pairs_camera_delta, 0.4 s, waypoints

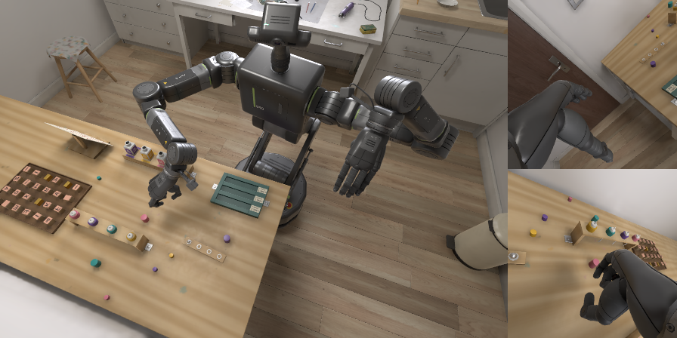R -304 115 901, -3 54 84, -84 44 -31, 16, tips 17 25 107, 17 69 108, 6 44 74, -10 40 66, -21 40 59. L 246 9 677, -3 55 84, 50 -72 49, 96, tips 15 12 123, 21 -106 124, 4 -106 125, -13 -107 122, -28 -104 102. Base. Camera 901, 2 -55 -84

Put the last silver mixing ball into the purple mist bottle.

R: position x=+69 y=+117 z=-33 rotation rx=-0.6 ry=-3.5 rz=-5.6 grip=+1 thumb thumb_x=+0 thumb_y=+0 thumb_z=+0 index index_x=+0 index_y=-1 index_z=+0 middle middle_x=+0 middle_y=+0 middle_z=+0 ring ring_x=+0 ring_y=+0 ring_z=+0 little little_x=+0 little_y=-1 little_z=+1 | L: position x=+0 y=+0 z=+0 | base forward=+0 left=+0 turn_left=+0.0
